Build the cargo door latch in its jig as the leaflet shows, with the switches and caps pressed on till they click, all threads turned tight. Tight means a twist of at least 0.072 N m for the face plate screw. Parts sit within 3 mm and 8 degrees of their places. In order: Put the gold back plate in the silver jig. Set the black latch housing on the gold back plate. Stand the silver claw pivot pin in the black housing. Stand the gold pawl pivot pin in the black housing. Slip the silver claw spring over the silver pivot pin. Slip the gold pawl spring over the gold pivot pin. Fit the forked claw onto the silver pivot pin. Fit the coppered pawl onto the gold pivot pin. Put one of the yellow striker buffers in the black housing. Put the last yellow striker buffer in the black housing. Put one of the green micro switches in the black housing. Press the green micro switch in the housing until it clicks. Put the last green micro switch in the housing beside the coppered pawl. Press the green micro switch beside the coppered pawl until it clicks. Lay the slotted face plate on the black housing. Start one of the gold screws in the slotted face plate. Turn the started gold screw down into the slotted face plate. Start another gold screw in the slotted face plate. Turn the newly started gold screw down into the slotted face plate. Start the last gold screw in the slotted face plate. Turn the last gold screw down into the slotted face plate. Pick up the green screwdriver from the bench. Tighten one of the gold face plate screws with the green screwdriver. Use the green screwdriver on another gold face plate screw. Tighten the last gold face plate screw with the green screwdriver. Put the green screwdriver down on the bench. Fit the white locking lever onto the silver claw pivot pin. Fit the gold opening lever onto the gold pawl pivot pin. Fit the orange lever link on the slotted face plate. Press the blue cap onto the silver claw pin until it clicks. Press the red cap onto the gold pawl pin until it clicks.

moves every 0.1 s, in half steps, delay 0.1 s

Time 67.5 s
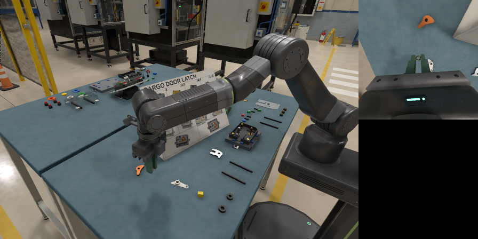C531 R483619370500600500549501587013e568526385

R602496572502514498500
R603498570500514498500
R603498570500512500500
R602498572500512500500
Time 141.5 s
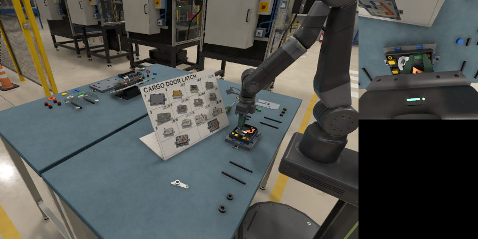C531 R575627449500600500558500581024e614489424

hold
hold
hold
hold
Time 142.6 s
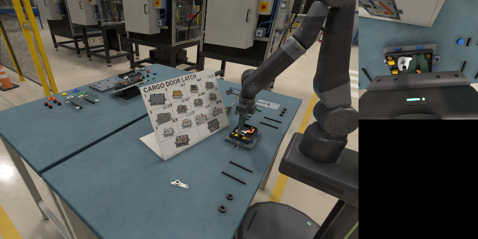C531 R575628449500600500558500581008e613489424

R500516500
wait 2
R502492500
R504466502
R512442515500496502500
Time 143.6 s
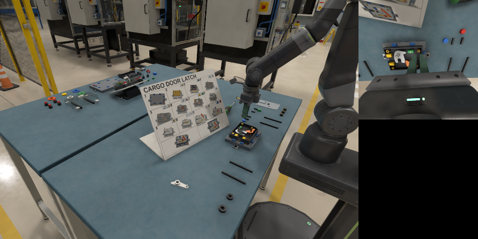C531 R582616460499600500553500585008e628485425

R566502596500482500508
R566500596502482500500
R566500594502482498503
R566500594502482498500
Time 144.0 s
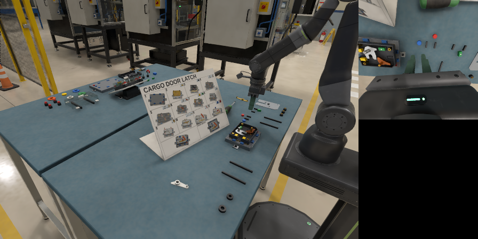C531 R594616478499600499542501591016e629486431

R566500596502482498500
R566502594502482498500
R562508590502484498503
R547530566502488498500
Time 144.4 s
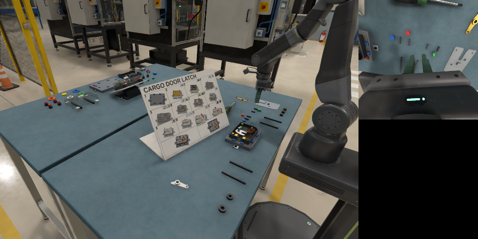C531 R610617501499600500528501596022e630489446

R528550539500492498500
R512550519
R504538504502498500500
R500518498
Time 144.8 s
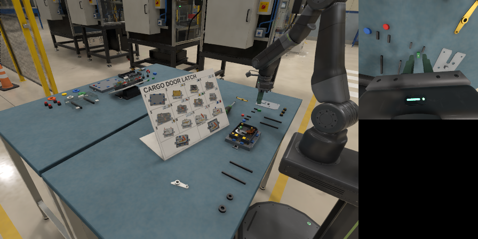C531 R615626509500600499523501597022e627493456

R500504498
hold
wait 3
R498498496
hold
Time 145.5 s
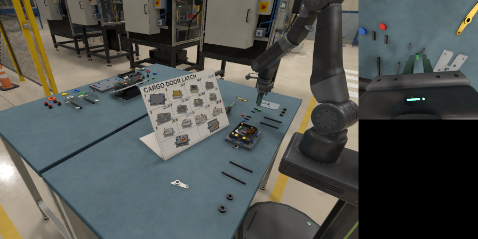C531 R615628509500600500523500597022e626494457

hold
hold
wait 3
R517512492500508500500
R532526488500514500500
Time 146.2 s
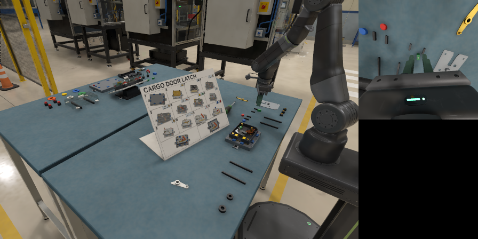C531 R615627509500600500523500597022e626493457

R527534489500510500500
R513532495
R504520496
hold
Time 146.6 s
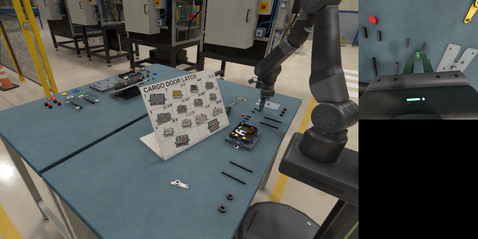C531 R620635508500600500529500596022e626496462

hold
R500498498500502500478
hold
hold
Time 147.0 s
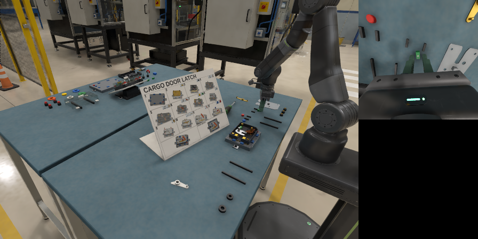C531 R620635507500600500530500595022e626496462

hold
hold
hold
hold
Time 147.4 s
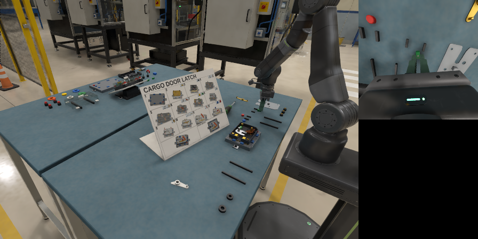C531 R620635507500600500530500595009e626496462

hold
R500470498
R498440496500498500500
R492418485500492500500
R482416468498484500500
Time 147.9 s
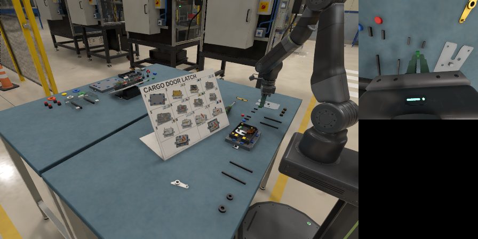C531 R619624506500600500528500596009e630491452

R463442435496466500500
R444474407494448501500
R434492392494438501500
R434498388492436499500
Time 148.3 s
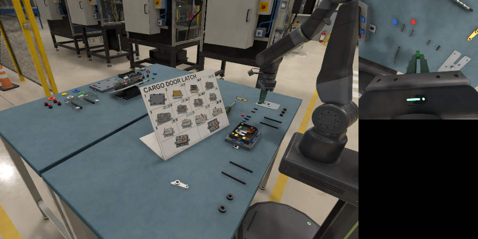C531 R609616488501600497493503600009e633486436

R434502388492438499500
R434502388492438499500
R434500390492438497500
R438502392492440497500
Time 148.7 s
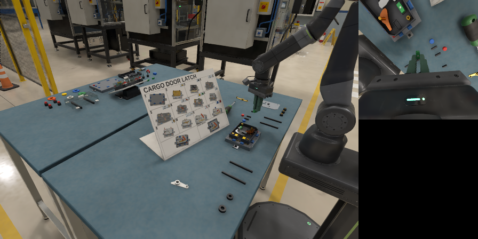C531 R594616464506600494448508585009e631485426

R445510403494446497500
R455522420494454499500
R471532452496472500500
R488534483498490500500
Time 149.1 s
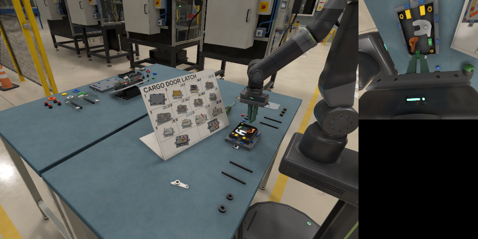C531 R585620447510599493424512563009e624486423

R496522496
hold
hold
R502500500
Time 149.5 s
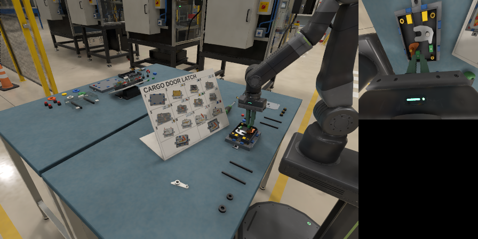C531 R584623447510599493423512563009e621487423

hold
hold
R502502500
R502502502
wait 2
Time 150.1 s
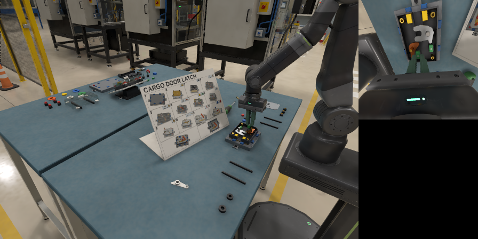C531 R584623447510599493423512563009e621487423

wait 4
R502500500500498500500
R506500505500496500500
R507502507500496500500
R505502507500496502500
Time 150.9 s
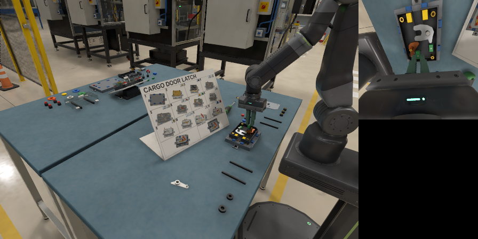C531 R585623448510599493422512561009e620487424

R505502507500494502500
R505502509500494500500
R505504507
R502506502
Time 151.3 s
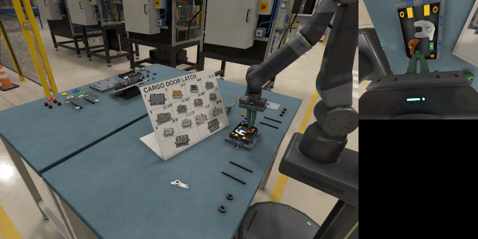C531 R586624449510599493420512558009e620487425

R500508500
R500508500
R502508500
R502508500
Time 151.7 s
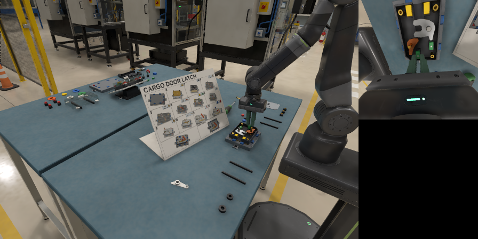C531 R586626449510599493420512558009e618488425

R500508500
R500508500
hold
hold
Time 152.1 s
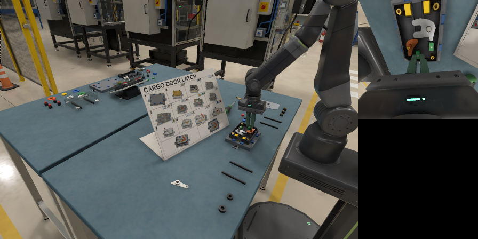C531 R586627450510599493420512558009e616489426

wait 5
R502500500500500500510
R502500500500500500504
hold
hold
hold
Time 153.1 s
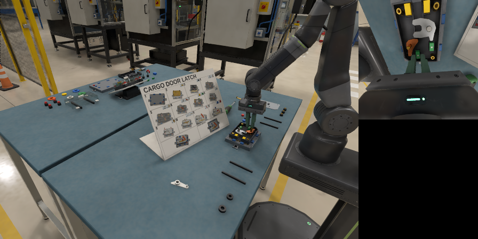C531 R586627450510599493420512558018e616489426

hold
hold
hold
R499496494507500511500
R495496487512500521487
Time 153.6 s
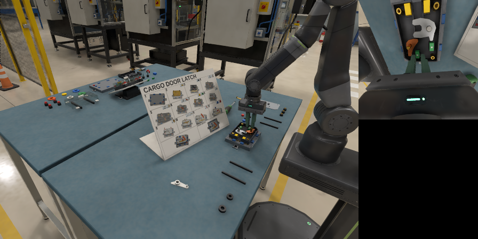C531 R586627449507600495420508559013e618488425

R499496490508500515500
R500498496504500504500
hold
hold
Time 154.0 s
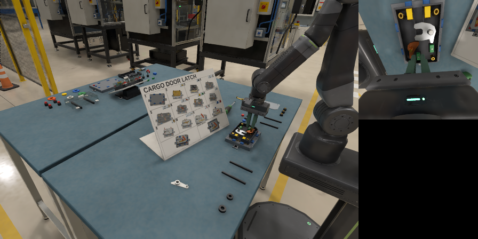C531 R585627448500600499419501559001e621487423

hold
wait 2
R500504500
R500510500
R502512500
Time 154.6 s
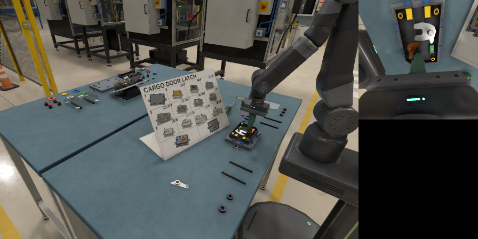C531 R585627448500600499419501559000e620487423

R502514500
R502516500
R502516500500500500500
hold
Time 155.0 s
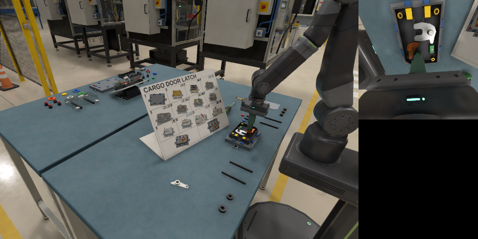C531 R585628448500600499419500559000e620487423

hold
R502490500
R504466504
R512444519500510500500
R526440539500522500510
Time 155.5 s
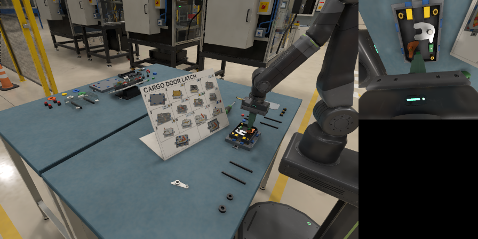C531 R586623449500600499420500560000e629485422

R541462567500534500507
R552488590500546498509
R559500601500550498500
R559502603502552498512
